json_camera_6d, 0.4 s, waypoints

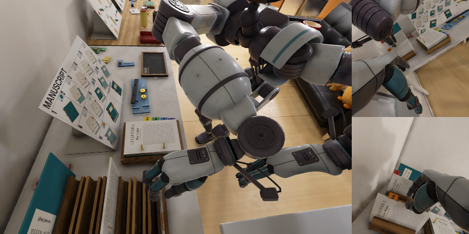R -32 183 399, -47 70 54, -87 -27 -40, 15, tips 21 40 153, 29 75 155, 6 75 154. L 260 171 482, -9 63 77, 99 -4 14, 119, tips 22 14 152, 30 -130 154, 6 -130 154. Base. Camera 614, 8 -63 -77
{"right": {"position": [-0.032, 0.183, 0.399], "rotation": [0.136, 0.664, -0.735, -0.874, -0.269, -0.404], "gripper": 0.015, "thumb": [0.021, 0.040, 0.153], "index": [0.029, 0.075, 0.155], "middle": [0.006, 0.075, 0.154]}, "left": {"position": [0.260, 0.171, 0.482], "rotation": [-0.122, -0.772, 0.624, 0.989, -0.041, 0.143], "gripper": 0.119, "thumb": [0.022, 0.014, 0.152], "index": [0.030, -0.130, 0.154], "middle": [0.006, -0.130, 0.154]}, "base": [0.000, 0.000, 0.000]}

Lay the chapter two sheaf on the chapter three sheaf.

{"right": {"position": [-0.032, 0.207, 0.429], "rotation": [0.134, 0.663, -0.737, -0.874, -0.271, -0.403], "gripper": 0.015, "thumb": [0.022, 0.041, 0.153], "index": [0.029, 0.076, 0.155], "middle": [0.006, 0.075, 0.154]}, "left": {"position": [0.260, 0.171, 0.482], "rotation": [-0.123, -0.771, 0.624, 0.989, -0.042, 0.144], "gripper": 0.119, "thumb": [0.022, 0.014, 0.152], "index": [0.030, -0.130, 0.154], "middle": [0.006, -0.130, 0.154]}, "base": [0.000, 0.000, 0.000]}
